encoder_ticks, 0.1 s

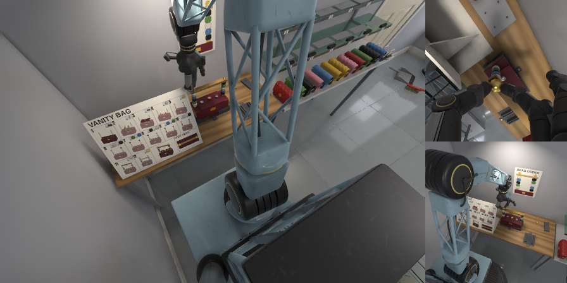R joints 7 14 1 116 0 49 32, 599 -61 232, 0 0 -100, 78 -63 0, 16, tips 0 -21 175, 30 97 175, 0 18 177, -30 99 175. Torso joints 463. Camera -1 170 798, 44 -25 -86, -49 -87 0
2128,2210,2055,3373,2047,2608,2417,16,0,-21,175,30,97,175,0,18,177,-30,99,175,463

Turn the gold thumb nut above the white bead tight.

2130,2211,2057,3373,2047,2608,2404,1,0,-13,172,30,97,175,0,6,173,-30,99,175,463
